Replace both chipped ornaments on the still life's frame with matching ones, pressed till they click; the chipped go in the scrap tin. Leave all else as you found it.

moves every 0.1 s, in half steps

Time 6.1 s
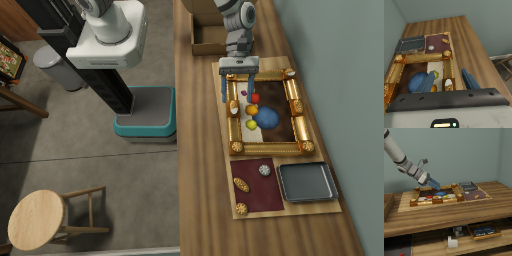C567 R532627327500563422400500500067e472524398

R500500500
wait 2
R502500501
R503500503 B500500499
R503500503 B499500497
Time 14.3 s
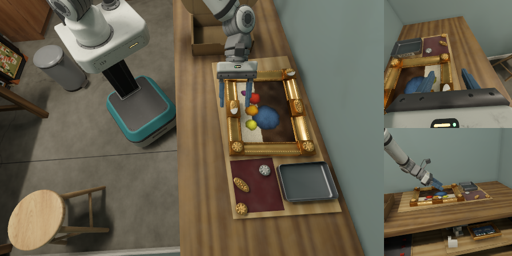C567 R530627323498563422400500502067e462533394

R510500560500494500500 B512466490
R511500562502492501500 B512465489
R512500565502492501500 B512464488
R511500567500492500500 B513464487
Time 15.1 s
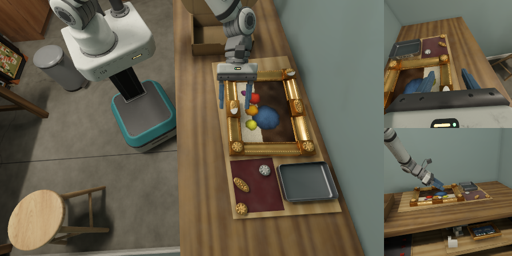C567 R529627321497563422400500504067e465528387

R515502573502490501500 B513462484
R516500576502490501500 B513461483
R514500575500492500500 B513461483
R516500576500492500500 B513460484
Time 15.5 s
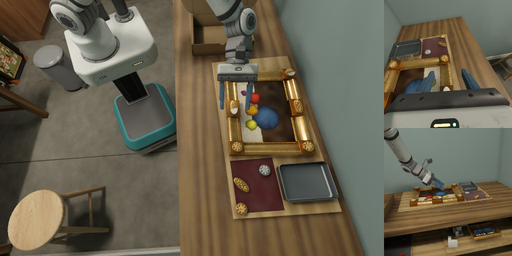C567 R529627320497563422400500504067e467526383

R517500578500490500500 B512460484
R517500578501490498500 B512460484
R515500577500490500500 B512459484
R516502576502490501500 B512459483
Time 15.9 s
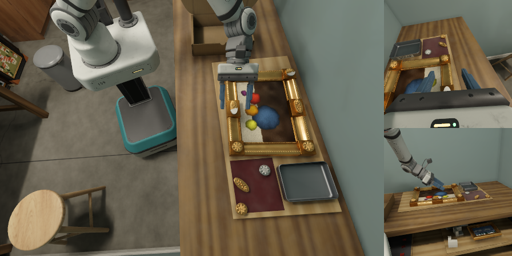C567 R530627321497563422400500504067e468524380

R516502574502490501500 B512458483
R516500574500490500500 B511458484
R516500574500490500500 B510458484
R516500576500490500500 B510458485
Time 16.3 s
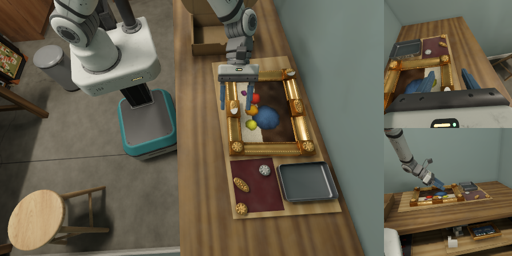C567 R530627320497563422400500504067e469523376

R516500574500490500500 B510457486
R516500569500492500500 B509457486
R516500569500492500500 B509457488
R515500567500492500500 B508457489
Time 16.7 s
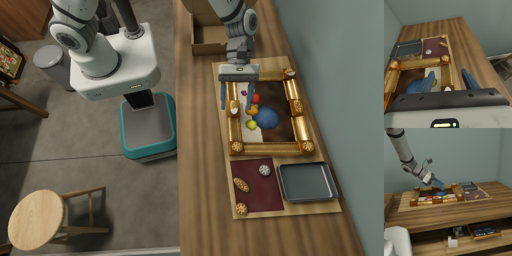C567 R530627320497563422400500504067e469522373

R516500565502492501500 B507457489
R515502562502492501500 B506457489
R514500560500492500500 B506456490
R513500557500492500500 B506456492
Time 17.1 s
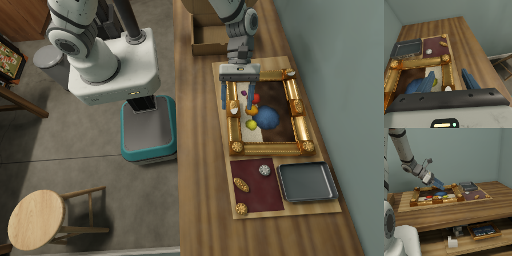C567 R531627320497563422400500504067e470522370

R513500557500492500500 B505457494
R512500554500492500500 B504456495
R510500549500494500500 B503456496
R511500547500494500500 B504456496
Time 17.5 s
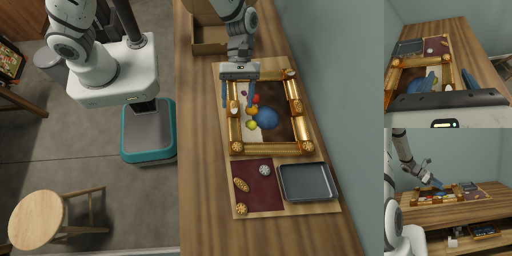C567 R531627322498563422400500502067e470522369

R510502540500494500500 B504456496
R508502535501494498500 B503457499
R509500537500496500500 B503457500
R508498535500496500500 B503457497
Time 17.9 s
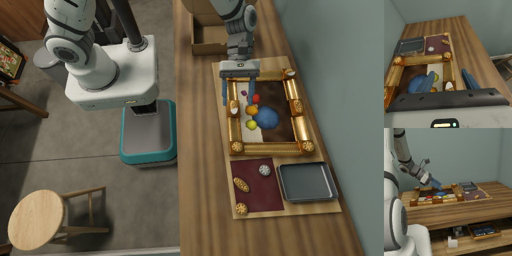C567 R532627324499563422400500501067e470522368

R505500518 B503457500
R506500520500496500500 B502457500
R506500520 B502457500
R502500514 B501457499
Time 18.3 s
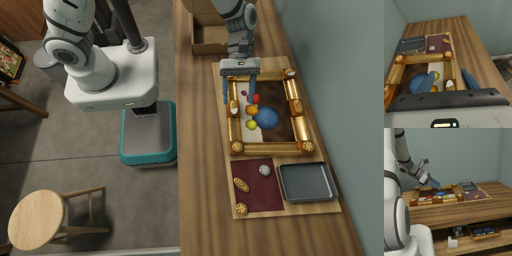C567 R532627326500563422400500500067e470522368

R500500504
R502500505 B500457501
hold
hold
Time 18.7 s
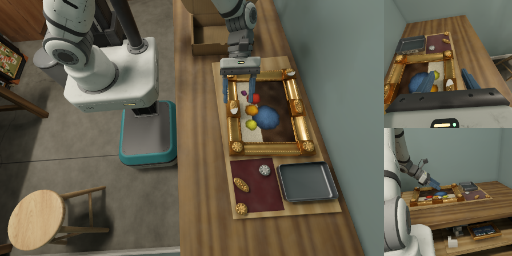C567 R532627326500563422400500500067e470522368

R500500500
hold
hold
R499514502500500500467 B500500500
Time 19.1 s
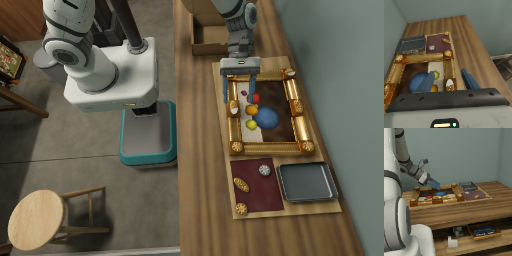C567 R532627326500563422400500500067e470522368

R499532506
R499548511500502500500
R499556511
R498554508500502500500
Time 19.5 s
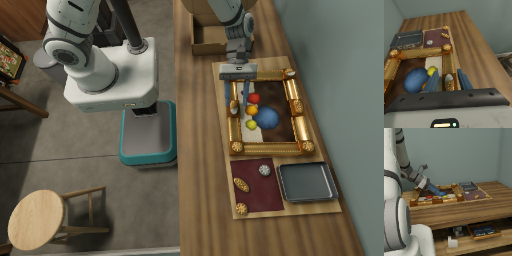C567 R532635328499563422400500501046e475527370

R497546505
R500536504
R501526503
R500516500
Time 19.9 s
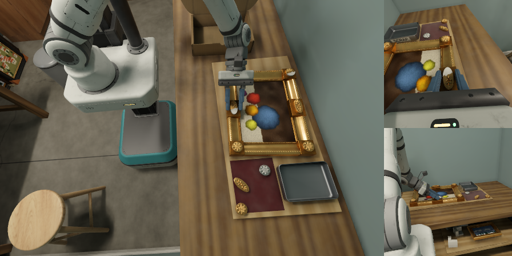C567 R532644329499563422400500502034e480532370

R499510497502500501466
R499512497
hold
hold
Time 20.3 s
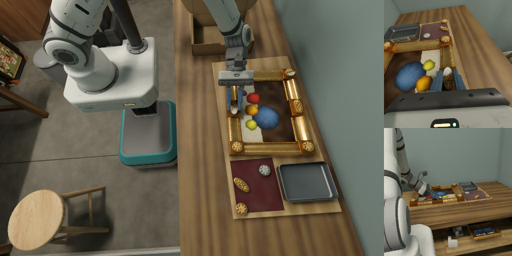C567 R532644329498562422400499502025e480532370

hold
R500512500503500499500
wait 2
R501512498512500499500
R501512498521500499500
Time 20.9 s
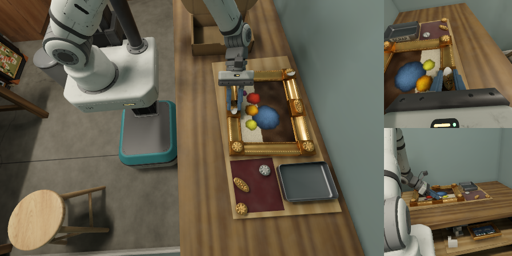C567 R532645329498564423400499502025e480532370

R501508498521500499500
R501502498516500499500
R499496497
R499488497
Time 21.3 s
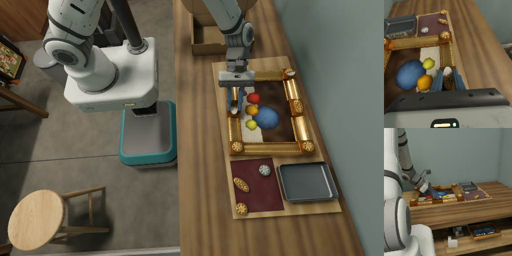C567 R532644329499572430400500502025e476528367

R499478497
R498476499
R500484500
hold
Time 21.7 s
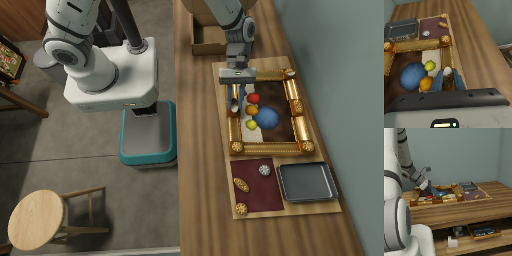C567 R532640329499572430400500502025e474526367

hold
hold
R507484490500498500500
R518468475500494500500
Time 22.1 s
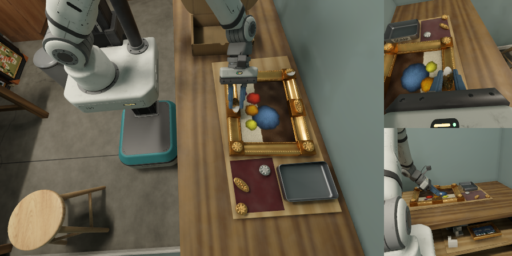C567 R533638327499572430400500501025e474525367

R533468452500488500500
R548478430500482500500
R557490416500478500500
R561496411498476499500
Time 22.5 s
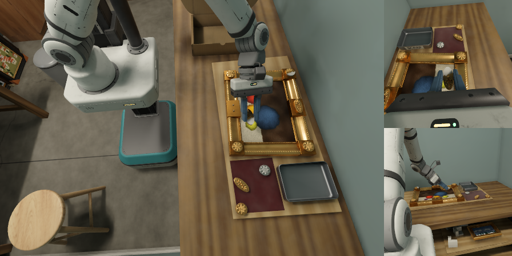C567 R544634312509572431401500487025e473525359

R563498412498476499500
R562498414498476499500
R562498414499476497500
R562500414501476498500
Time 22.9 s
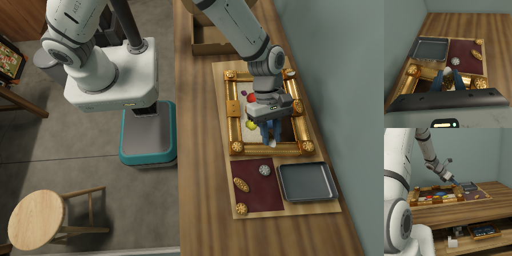C567 R556634295519572433404500472025e477530349

R562500414500476500500
R562502414498476499500
R562508414498478499500
R558514417500482500500
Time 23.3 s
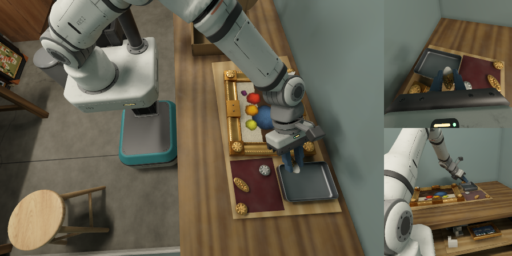C567 R571635274531572438411499455025e480538338

R551522429501486498500
R540526446499490497500
R525524465
R515518483
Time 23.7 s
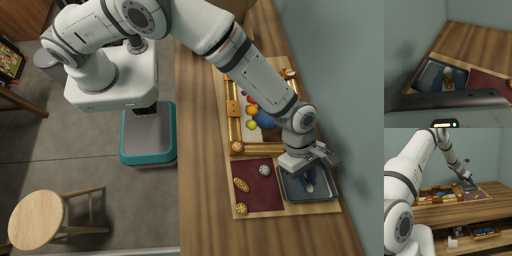C567 R578640264535572440413500450025e485549330

R505508494
R501502498
hold
hold
R500516500
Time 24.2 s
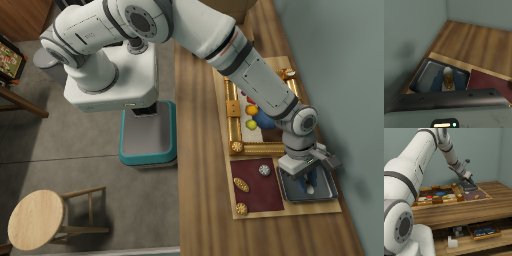C567 R579641263535572440413500450025e485550330

R500532500
R502542501
R502540501
R499528502
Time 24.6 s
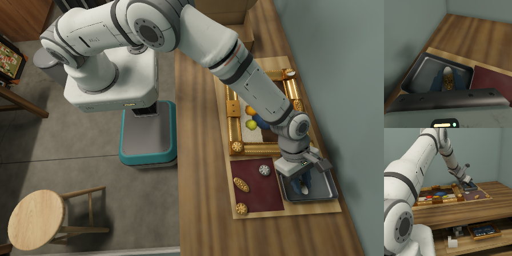C567 R579650263535572440413500450025e487555329

R497516501
R500506500
R500502500502500501510
R500502500502500501509
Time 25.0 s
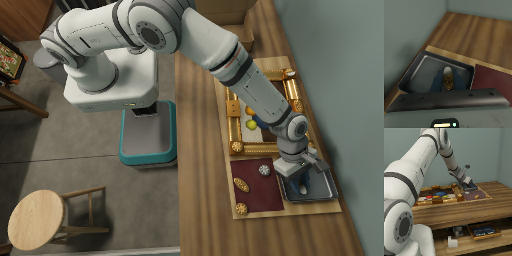C567 R579651263535572440413500450025e488556329

hold
R498500499
hold
hold
R500500500
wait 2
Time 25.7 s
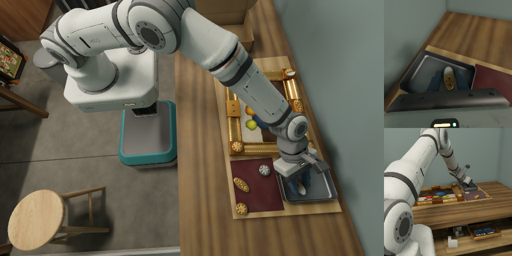C567 R579651263535572440413500450034e488556329

R497478501
R493454501500498500505
R475432502500496500500
R454430503502492501500
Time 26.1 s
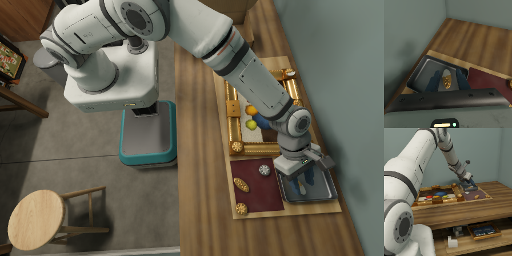C567 R575640263536572441415500448039e484549329

R429444507502488501500
R411466507502486501500
R402486507503486503500
R402502507503486503500
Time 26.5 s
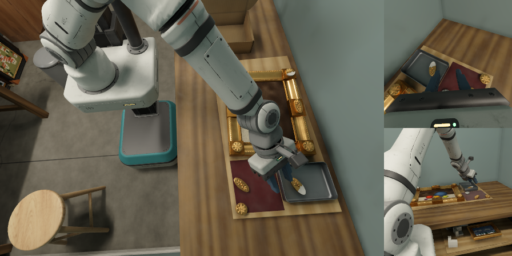C567 R556634265541573446420500439039e471532330

R408514508503486503500
R414520509503488503500
R423528509502492501500
R435536507502494501500
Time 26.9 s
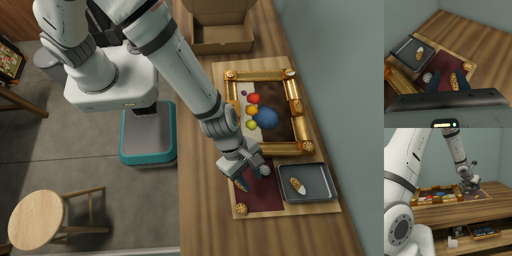C567 R538639267545574450425500433039e462524329

R456534504
R475524502
R487514500
hold
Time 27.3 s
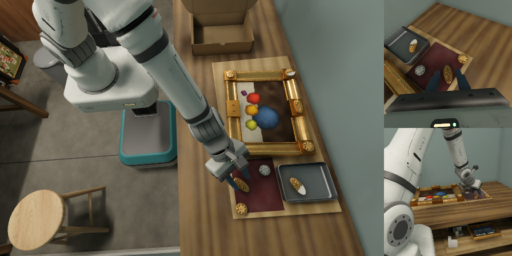C567 R533643267545575451426500433039e461524327

hold
hold
hold
R507514494500500500493
R514526489
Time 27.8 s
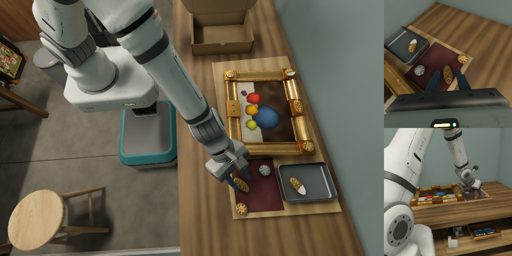C567 R533644267545575451426500433039e461525326

R514532489
R507530494
R503520497
R503512499500500500468
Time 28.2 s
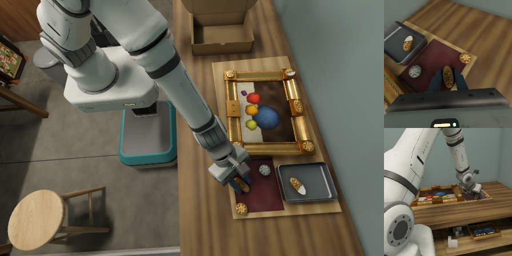C567 R535650265545575451426500433032e465530323

R500506500
hold
hold
R498480504
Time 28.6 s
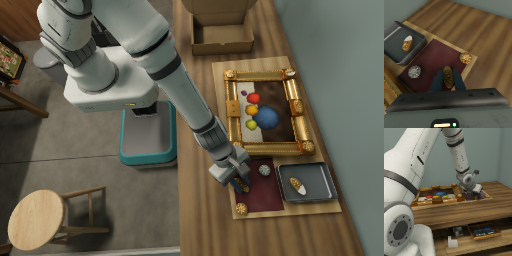C567 R536651265545575451426500433025e465530323

R498456510500502500500
R498434528498508499500
R500428548500516500500
R499444572500524500500
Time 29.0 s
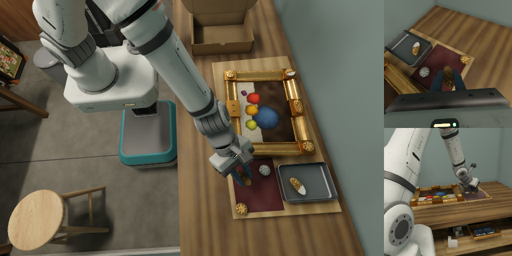C567 R535639270542575448422500437025e461522331

R497466591500530500500
R495486601500532500500
R496498604502534501500
R496502604502534501500
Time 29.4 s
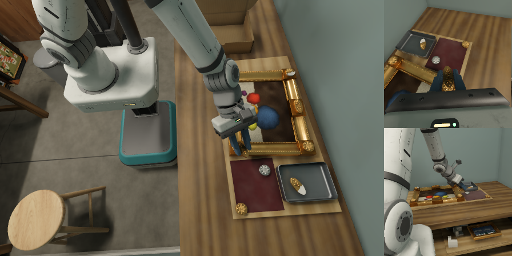C567 R534634291529574440410500457025e462518345

R497502607502534501500
R495500606500534500500
R495500606500534500500
R496504604502532501500
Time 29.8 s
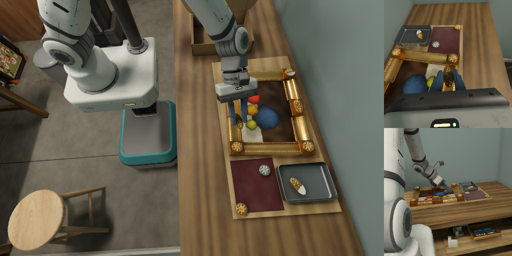C567 R533634312515574435402500478025e466519359

R496506604502530501500
R496510593500524500500
R500512577500516500500
R499512550
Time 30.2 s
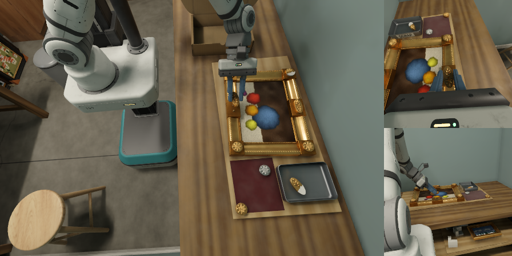C567 R532636335501574433400500499025e470523369

R498510528
R499504513
hold
R500500500
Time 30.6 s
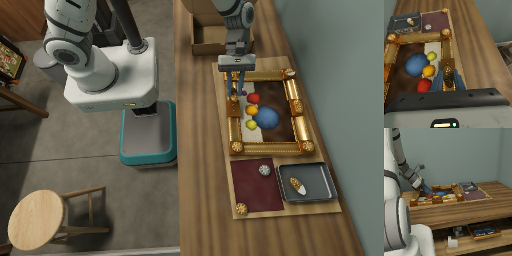C567 R532637339500575433400500500025e471523371

hold
hold
R500506480500506500500
R501512461500512500500
R500518456500512500500
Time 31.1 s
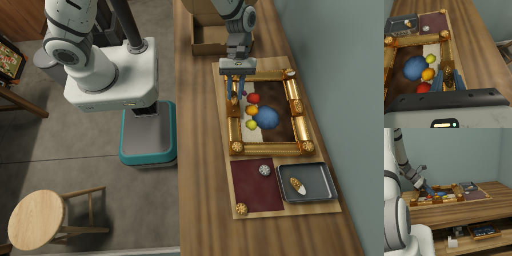C567 R532638335497575434400500504025e473525369

R499520464500510500500
R499520479
R499522493
R500520500
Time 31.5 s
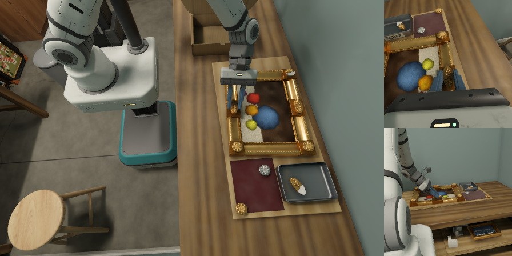C567 R532643330494575434400500508025e476528367

R501516503
R500510500
hold
hold
R498516499
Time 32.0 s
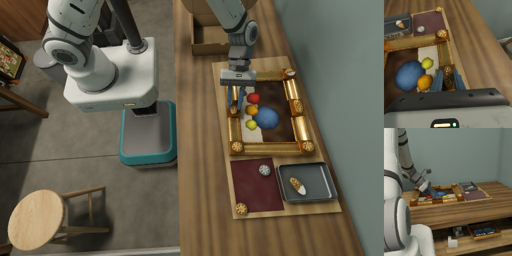C567 R532644330494574433400500508025e477528367

R497524497504500502500
R495530496505500503500
R494534495
R494536495505502503500
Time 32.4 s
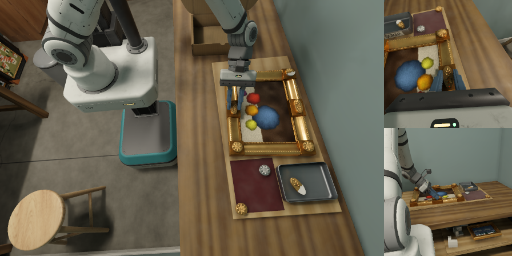C567 R532645330495575434400500508025e477529367

hold
hold
R495524497
R496514498503502499500
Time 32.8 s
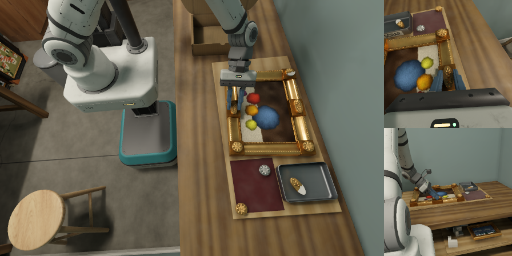C567 R532645330494575434400499508025e477529367

R498508499
R500502500501502498500
R500498500
R500496500
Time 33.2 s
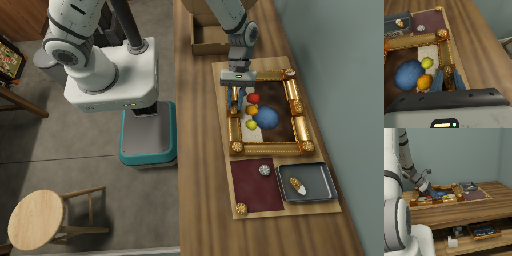C567 R532645330494575434400499508025e477529367

hold
hold
hold
R500498500501502498515
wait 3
